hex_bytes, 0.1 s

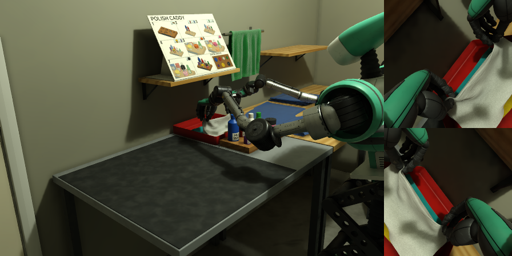R 182 471 1744, -20 96 19, -91 -26 34, 0, tips 16 46 122, 22 57 126, 4 53 124, -12 50 122, -28 51 109. L 56 471 1612, -20 96 20, 38 27 -89, 0, tips 16 -44 122, 24 -55 126, 4 -55 124, -13 -50 122, -28 -52 110. Base. Camera 1365, -1 30 95, 100 3 0

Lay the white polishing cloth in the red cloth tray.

7EE828848800800800FFF8008008008008008008008008008008008008008008007EC7DA851800800800FFF800800800800800800800800800800800800800800800800800800
